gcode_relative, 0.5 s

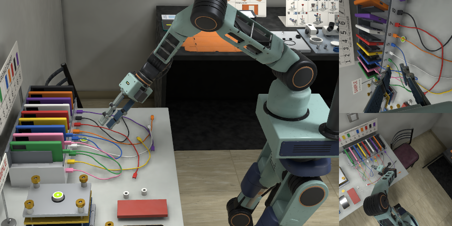R 621 -97 143, 64 24 -73, -59 -46 -67, 32. Base. Camera 532 1285 1041, -8 -84 -53, -100 7 4

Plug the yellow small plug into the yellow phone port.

G91 G1 X-51.3 Y-3.9 Z4.5 A-13.3 B14.6 C-6.7 S32.2
